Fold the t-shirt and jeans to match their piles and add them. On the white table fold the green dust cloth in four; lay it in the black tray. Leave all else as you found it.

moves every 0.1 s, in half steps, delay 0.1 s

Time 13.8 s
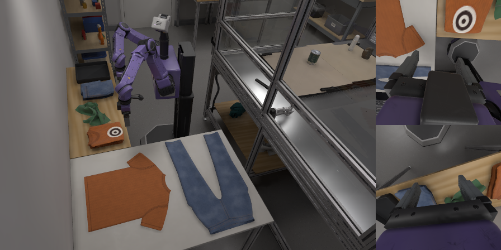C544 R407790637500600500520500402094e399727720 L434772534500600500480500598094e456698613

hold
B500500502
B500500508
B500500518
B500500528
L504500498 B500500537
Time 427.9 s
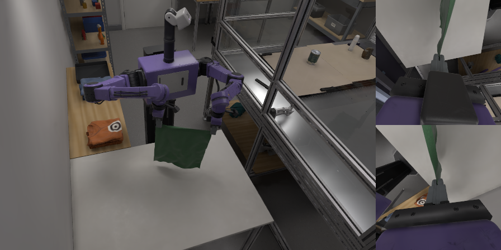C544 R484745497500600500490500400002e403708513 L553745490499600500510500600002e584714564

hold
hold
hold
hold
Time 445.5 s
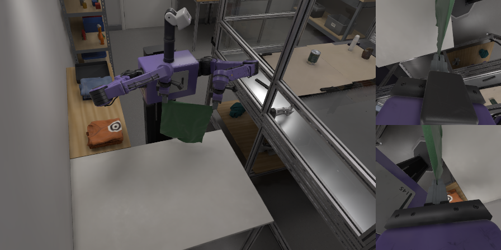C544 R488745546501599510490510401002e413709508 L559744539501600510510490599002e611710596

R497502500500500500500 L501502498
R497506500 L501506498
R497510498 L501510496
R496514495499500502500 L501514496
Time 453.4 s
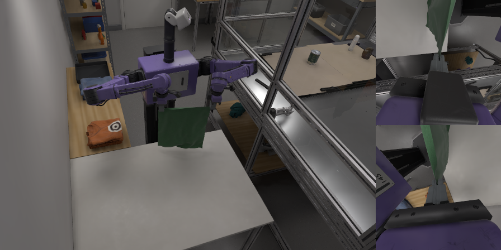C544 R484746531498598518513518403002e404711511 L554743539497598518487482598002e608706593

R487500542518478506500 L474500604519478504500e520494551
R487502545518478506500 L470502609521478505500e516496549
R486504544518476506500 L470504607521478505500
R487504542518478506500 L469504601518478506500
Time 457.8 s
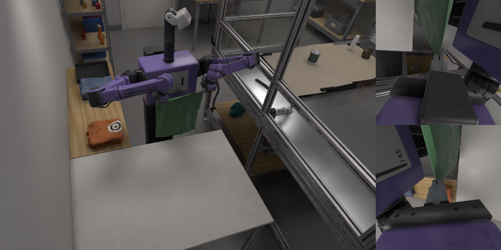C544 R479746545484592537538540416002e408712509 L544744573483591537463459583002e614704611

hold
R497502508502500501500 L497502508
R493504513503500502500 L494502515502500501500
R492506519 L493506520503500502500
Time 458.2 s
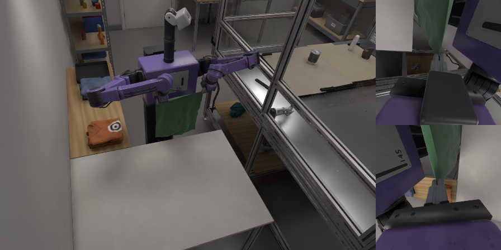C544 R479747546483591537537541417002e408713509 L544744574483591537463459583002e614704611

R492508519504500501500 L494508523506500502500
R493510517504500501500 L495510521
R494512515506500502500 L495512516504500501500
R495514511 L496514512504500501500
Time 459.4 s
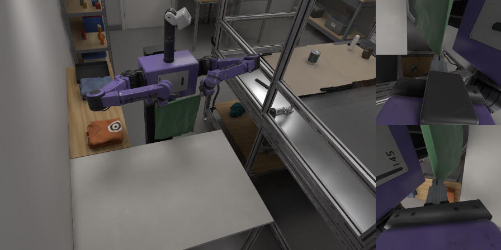C544 R477757550481589542536546419002e407717508 L542755578481589541464455581002e616710611

R500532497 L500532500
R500522500 L502520501
R500510500
hold
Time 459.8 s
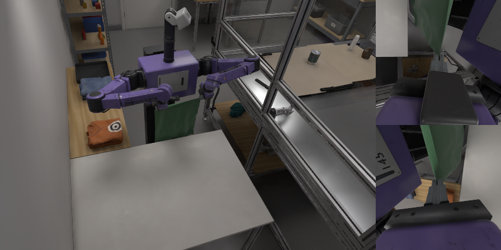C544 R477762550481589541536545419002e406720508 L542760578481589541464455582002e616713610

hold
R500502497
R500504493498500499500 L502504497498502499500
R504508488495500496500 L504508491497502498500
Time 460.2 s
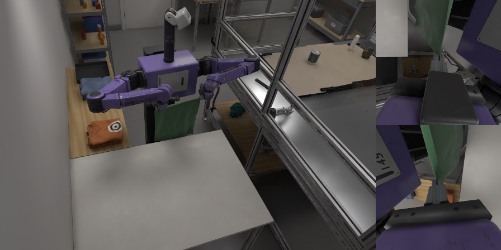C544 R477763550482589541536545418002e406720508 L542760578481589541464455582002e616713610

R506510477494500498500 L508510481495502496500
R509510470492500497500e501506498 L511510471495502496500
R513508462492502497500 L515508462492502497500
R513508458492502497500 L517508456492502497500
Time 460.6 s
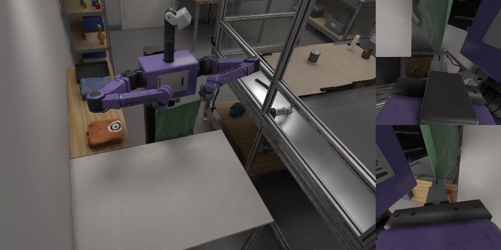C544 R479764546483591538537542417002e406720508 L544761575483591539464458583002e616713609

R513506458492502497500 L517506453492502497500e497504483
R512504459492502497500 L517504453492502497500e495506479
R511502464491504496500 L517502453491504496500
R510500465488508496500 L517500453489508495500
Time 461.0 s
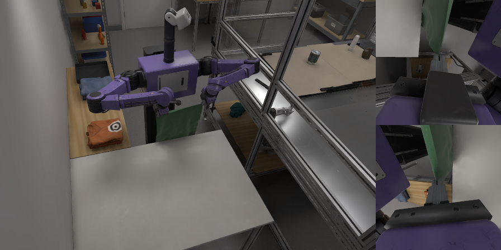C544 R481765540485593535536538415002e406720508 L546762567485592535464462585002e616713606

R509500467486510495500 L519500450486510495500
R509500467485512497500 L519500447485512494500
R509500467485512497500 L518500444485512494500
R508500469485512497500 L519500442485512494500e492504474
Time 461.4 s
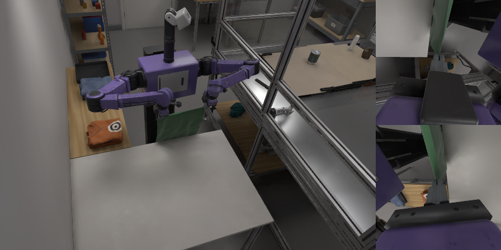C544 R483765534490596528531529410002e405719509 L550762557490596528469471590002e614713602

R508500471486512495500 L519500440486512495500e493506475
R507500473486512495500 L519500440486512495500e493508475
R506502477486514495500 L519500440486516495500e492508474
R505502479485516497500 L517500438485518497500
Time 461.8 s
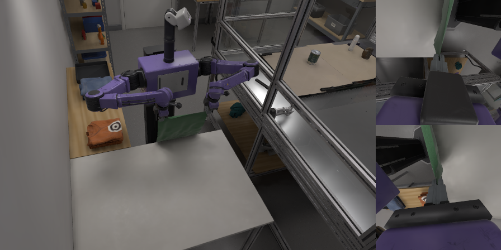C544 R484765529494598521525521406002e404718509 L553762547494598521475478594002e613714597

R506502482487518498500 L517500436485520497500
R507500483487520498500 L517502436487520498500
R506500485488520499500 L515502435487520498500
R506502485488520499500 L514502436487520498500
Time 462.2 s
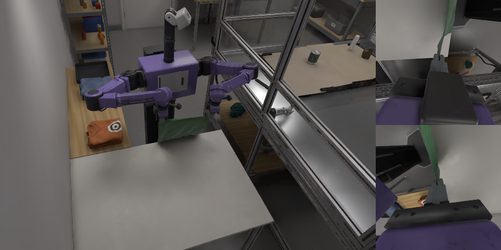C544 R485765527497599515517515402002e404718510 L555762538497599515484485598002e611715594

R505502486488520499500 L513502438487520498500e488518472
R507504487488520499500 L512502442487518498500e488520472
R507502487488516499500 L511502447490516497500
R504504488491514499500 L510502453491514499500
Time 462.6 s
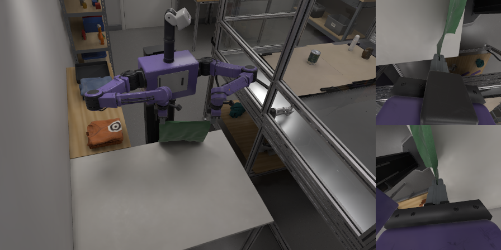C544 R486765524500600508505508400002e403718510 L557763527499600508495492600002e609717589

R504504488493512500500 L507504456493514500500
R503506490494512501500 L505504459493512500500
R503506490494512501500 L504504461493512500500
R504506488494512501500 L504506461493512500500
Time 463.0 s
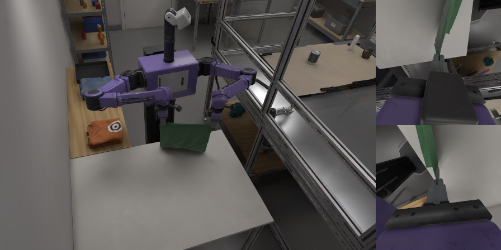C544 R487766522500600503497503400002e404718509 L558764519500600504503496600002e607720584

R504508488494512501500 L504506461493512500500
R503510485494512501500 L504508461493512500500e488520479
R502514480 L502512460e486520478
R502518474 L502518457e485522477
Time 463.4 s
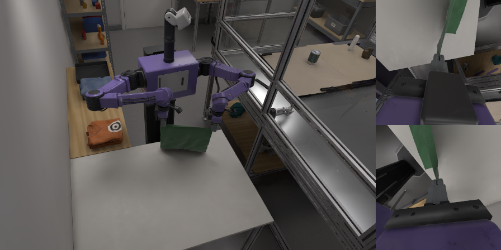C544 R488768520500600500491500400002e405718509 L558765513500600501509499600002e605722581

R499526464 L498526454e478518469
R496532458 L497532453e476524468
R494540451 L494538454
R490542449 L494542454
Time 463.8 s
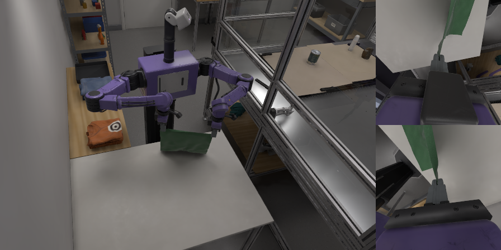C544 R488772514500600500490500400002e404719509 L558769506500600501510499599002e602725577

R491546447 L494544454
R491544447 L497546453
R493544448 L497544453
R494544451 L497544453
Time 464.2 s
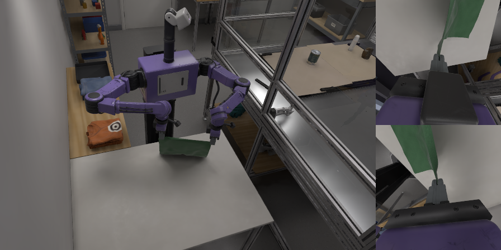C544 R487779506500600500491500400002e403722509 L557776498500600501510499600002e598729572

R494544451 L495542452
R494544451 L495544452e461532469
R494546451 L496544450
R494546451 L495546452
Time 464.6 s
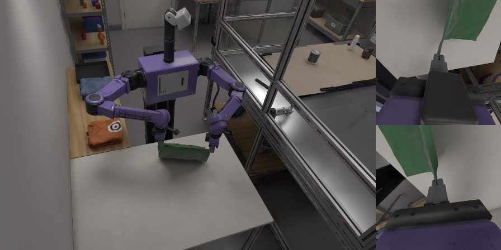C544 R486787497500600500491500400002e403725509 L556784489500600501510499599002e590734565

R494548451 L496546450
R494546454 L496544455
R495534466 L499532467
hold
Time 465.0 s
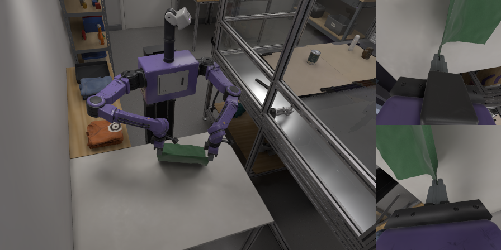C544 R485794489500600500490500400002e404728508 L555792482500600501510499600002e583738561

hold
hold
L502498501
hold
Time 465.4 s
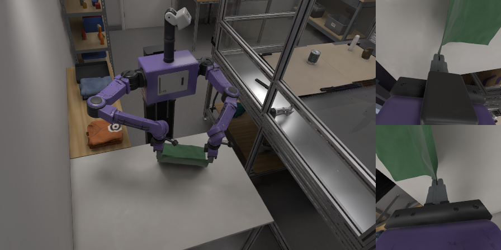C544 R485795489500600500491500400002e404728508 L555792481500600500510500599002e582738561

hold
R498500489497500500500 L500500490497500500500
R497500480494500501500 L500500480496500499500
R497500473493500503500 L500500476493498500500
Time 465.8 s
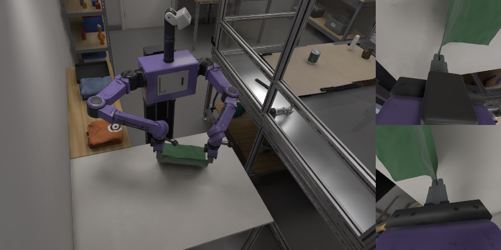C544 R485795488500600499491499400002e404728508 L555793480499600500510500599002e582738560

R496500475493500503500 L499500477493498500500
R496500478493498503500e497506500 L498500482492498501500
R497500483493498500500e500506500 L498500486492500501500
R497500488492498501500 L500500490492500501500
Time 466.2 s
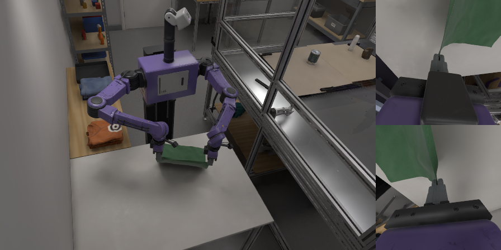C544 R484795484500600496491496400002e404728508 L555793477499600496509504600002e580738559

R496498492492500501500 L500498493493498500500
R496500495492500501500 L501500496493498500500
L501500498493498500500
R499498502497498500500 L500500503
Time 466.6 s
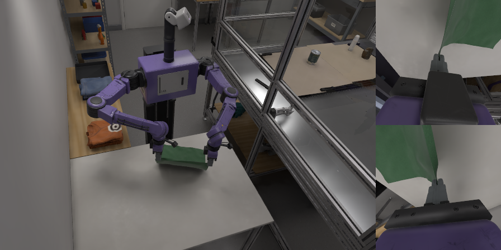C544 R484795482499600491492491401002e404728508 L554793475499600491508509599002e581738560

R500496507503498500500 L501500508501500498500e506506505
R499496514504498501500 L501498516506498499500e505506504
R499496522507498500500 L501498523508498499500
R497496528507498500500 L499496532507498500500
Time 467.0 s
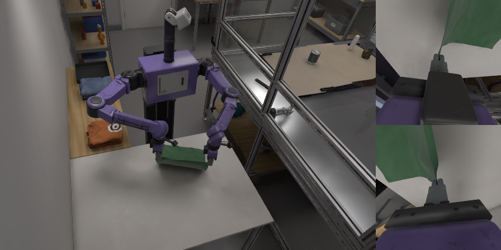C544 R484794484499600492493492401002e404728508 L554793477499600492508508599002e582739561

R498494533507500500500 L500496537508500499500
R497494538507500500500 L500496542507500500500
R497496538507500500500 L500496542508498499500
R497498538508498499500 L500498542507498500500
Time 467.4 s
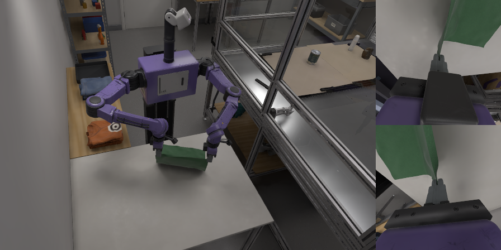C544 R484793490500600496493496400002e402728509 L554792483500600496507504600002e586738563

R499498536508498499500 L500498542508498499500
R497502535507498500500 L499502539508500499500e519502514
R498506533507500500500 L500504537508500499500
R498512533507500500500 L499512536507500500500
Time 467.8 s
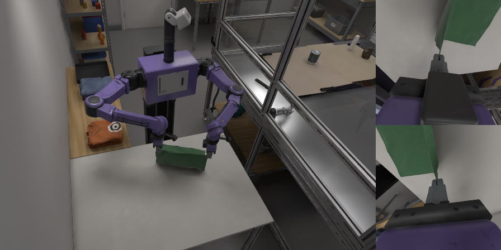C544 R483793496500600501494501400002e401728510 L554792490500600501507499600002e590738565

R498518533507500500500 L500518534507500500500
R497524532507500500500 L499526536507500500500
R497530532507500500500 L499530536508500499500
R497532532507500500500 L500532534508500499500
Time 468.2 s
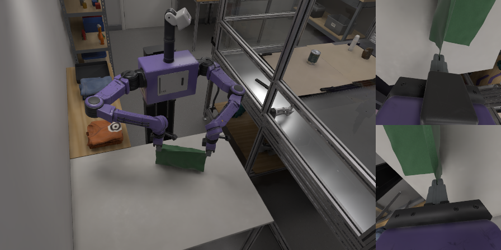C544 R483796501500600504494504400002e401729510 L554795495500600504507496600002e592738567

R498534533507500500500 L500532534508500499500
R499532532508500499500 L500532534507500500500e512522514
R499532532508500499500 L500532534507500500500e512520514
R498530533 L500532534507500500500e511518513
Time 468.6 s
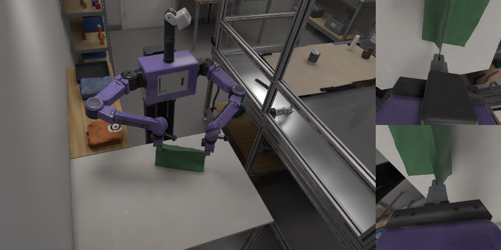C544 R483802506501600509494509401002e401732510 L553801501500600509506491599002e594740569

R498530533507500500500 L500530534508500499500e511510513
R498528533507500500500 L500530534508500499500e509512511
R499528532507500500500 L500530534508500499500
R499528532507500500500 L501530533508500499500
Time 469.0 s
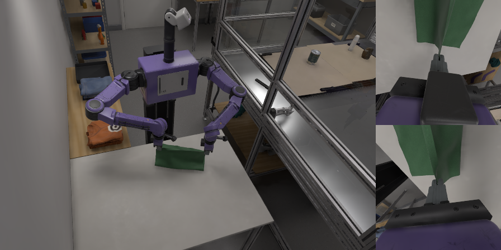C544 R483807511501599513494513401002e401734510 L553806506501599513506487599002e596743571

R499530532507500500500 L503532534507500500500
R499530532508500499500 L503532534507500500500
R499530532 L503532534507500500500
R501530530507500500500 L501532533507500497500
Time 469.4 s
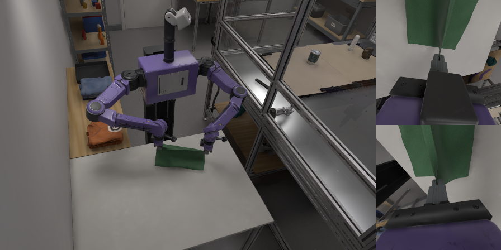C544 R483812517501599517494517402002e401737510 L553811512501599517506483598002e597745573

R501530530507500500500 L502532531507500497500
R499522522 L501524523
hold
L500502503502500501500
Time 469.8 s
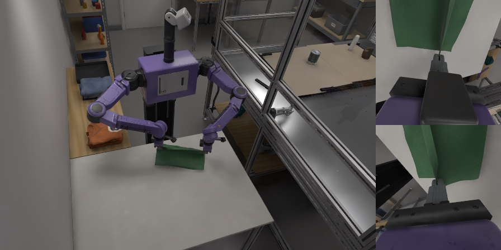C544 R483817521501598521494521402002e402739510 L553816517502598520506480598002e598747574

hold
hold
R502508511500502500500 L503508507501502498500e500510503
R504516522503504500500 L503516512503504500500
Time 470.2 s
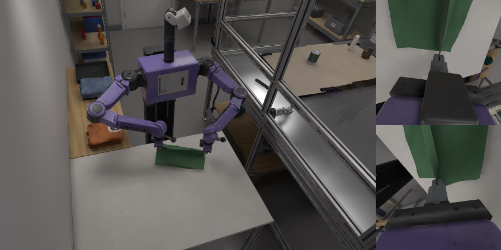C544 R483817521501598521494521402002e402739510 L553816517501598521506479598002e598747574

R505522534504506501500 L503522517503506500500
R505522534506506499500 L503522517503506500500
R504522532504506501500 L503524517503506500500
R503522530504506498500 L502524514506506499500
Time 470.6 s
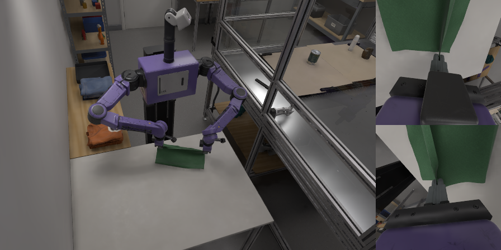C544 R484821527502597523491523403002e403742510 L554820520502597522510477597002e599750576

R503522527 L503522512
R502520524503504500500 L502522511503504500500
R502520521 L502522511
R503520520 L502522511503502500500
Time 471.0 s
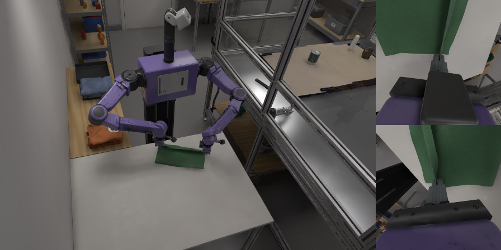C544 R484824531503597524488524404002e403744510 L554824522503597524512476596002e598751576

R503520520503502500500 L503520510503502500500e498516506
R502518514 L503518507
R500512510 L501514506
hold
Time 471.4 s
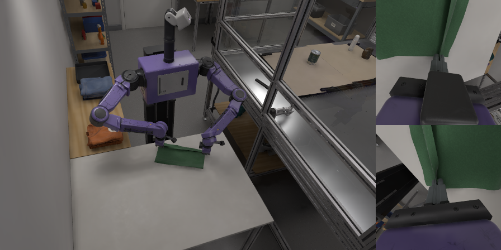C544 R485827534504597525488526404002e404746510 L554827523503597526513474596002e598753577

R500502503 L502502501
hold
hold
R502500504500500500510 L499498504500500500510
R503500510500500500516e502508501 L499498509500500500516
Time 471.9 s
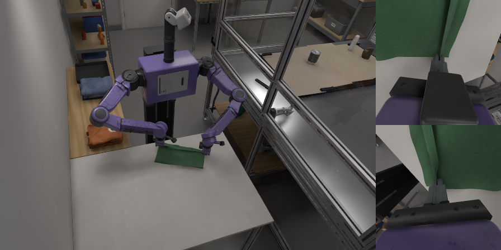C544 R485828534504597525488526404002e404746509 L554828523503597525513474596002e598754577

R503498512 L498498513
R502498514500500500528 L499498514500500500512
R501496516 L501496516
R503496517500500500540 L503498517500500500512
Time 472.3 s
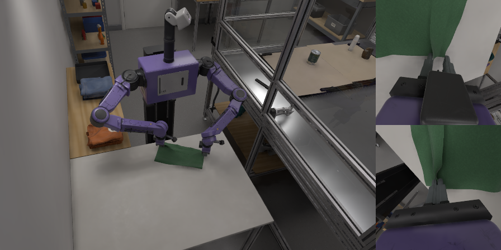C544 R485827536504597525487525404002e405747510 L554827525503597525513475596030e599753578

R503496517 L503496517
R503498517502500501508 L503498517501500498508
R501498516 L501496516
R501498513 L501498513
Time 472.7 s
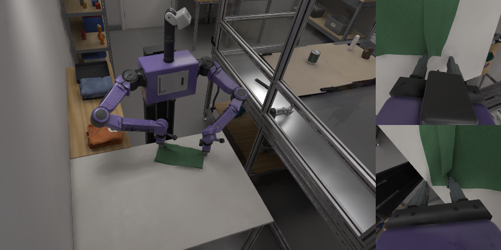C544 R486827539503597525487525404050e406747509 L555827528503597525513475596050e601752580

R501498508 L501498508
hold
hold
hold
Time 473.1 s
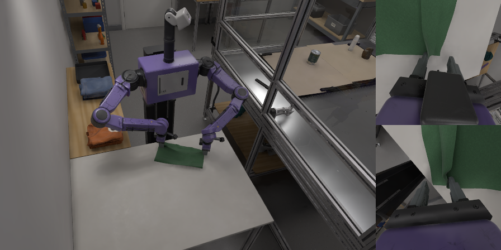C544 R486826540503597526487526404050e406748509 L555826530504597526513474596050e602752580

R502500501497500500500 L497498500499500502500
R502498504496500499500 L495498504496500502500
R503498507494500501500 L493498507494500501500
R503498510494500501500 L493498510494500501500
R503498510494500501500 L493500510494500501500
